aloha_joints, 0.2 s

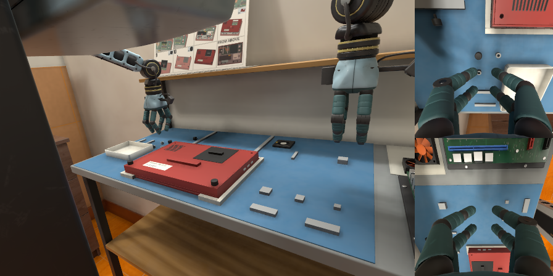R joints 100 61 -125 125 -102 65 65, 368 -227 927, 0 0 -100, -100 0 0, 26, tips 19 -21 131, 19 21 131, -19 21 131, -19 -21 131. L joints 79 69 -108 92 -98 63 -153, 448 398 872, 0 4 -100, -100 0 0, 22, tips 19 20 131, 19 -18 132, -19 -19 131, -19 19 131. Torso joints 780. Base. Camera -114 -250 1073, 76 57 -30, 57 -81 -11
[1.387, 1.196, -1.885, 1.612, -1.708, 1.105, -2.668, 0.20, 0.019, 0.020, 0.131, 0.019, -0.018, 0.132, -0.019, -0.019, 0.131, -0.019, 0.019, 0.131, 1.748, 1.069, -2.187, 2.185, -1.782, 1.142, 1.138, 0.23, 0.019, -0.021, 0.131, 0.019, 0.021, 0.131, -0.019, 0.021, 0.131, -0.019, -0.021, 0.131, 0.780, 0.000, 0.000, 0.000]

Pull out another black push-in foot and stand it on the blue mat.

[1.369, 1.219, -1.872, 1.654, -1.658, 1.075, -2.678, 0.24, 0.019, 0.022, 0.132, 0.019, -0.021, 0.132, -0.019, -0.022, 0.131, -0.019, 0.022, 0.131, 1.747, 1.069, -2.187, 2.184, -1.782, 1.141, 1.138, 0.23, 0.019, -0.021, 0.131, 0.019, 0.021, 0.131, -0.019, 0.021, 0.131, -0.019, -0.021, 0.131, 0.780, 0.000, 0.000, 0.000]
